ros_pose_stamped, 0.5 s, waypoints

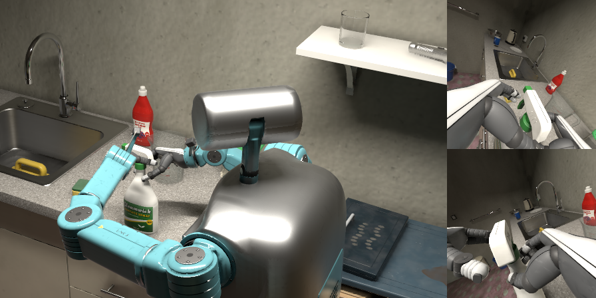R 482 -306 184, 46 75 -47, 85 -52 1, 26, tips 15 25 124, 21 64 125, 4 68 125. L 486 -283 236, -20 -85 -48, -97 10 22, 96, tips 15 14 122, 21 -107 124, 4 -108 125. Camera -366 1092 1158, 35 -81 -48, -91 -42 5
right_pose: {position: {x: 0.4820, y: -0.3055, z: 0.1836}, orientation: {x: -0.746, y: -0.422, z: -0.451, w: 0.249}}
right_gripper: {position: 0.0260}
right_thumb: {thumb_x: 0.0150, thumb_y: 0.0253, thumb_z: 0.1239}
right_index: {index_x: 0.0212, index_y: 0.0642, index_z: 0.1250}
right_middle: {middle_x: 0.0041, middle_y: 0.0684, middle_z: 0.1253}
left_pose: {position: {x: 0.4864, y: -0.2825, z: 0.2362}, orientation: {x: 0.617, y: -0.601, z: 0.263, w: 0.435}}
left_gripper: {position: 0.0960}
left_thumb: {thumb_x: 0.0152, thumb_y: 0.0136, thumb_z: 0.1224}
left_index: {index_x: 0.0210, index_y: -0.1071, index_z: 0.1236}
left_middle: {middle_x: 0.0044, middle_y: -0.1080, middle_z: 0.1250}

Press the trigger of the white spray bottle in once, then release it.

right_pose: {position: {x: 0.4823, y: -0.3054, z: 0.1830}, orientation: {x: -0.747, y: -0.421, z: -0.450, w: 0.251}}
right_gripper: {position: 0.0110}
right_thumb: {thumb_x: 0.0184, thumb_y: 0.0508, thumb_z: 0.1155}
right_index: {index_x: 0.0203, index_y: 0.0506, index_z: 0.1201}
right_middle: {middle_x: 0.0041, middle_y: 0.0584, middle_z: 0.1213}
left_pose: {position: {x: 0.4879, y: -0.2481, z: 0.2498}, orientation: {x: 0.616, y: -0.602, z: 0.262, w: 0.435}}
left_thumb: {thumb_x: 0.0153, thumb_y: 0.0130, thumb_z: 0.1226}
left_index: {index_x: 0.0211, index_y: -0.1067, index_z: 0.1239}
left_middle: {middle_x: 0.0043, middle_y: -0.1068, middle_z: 0.1250}
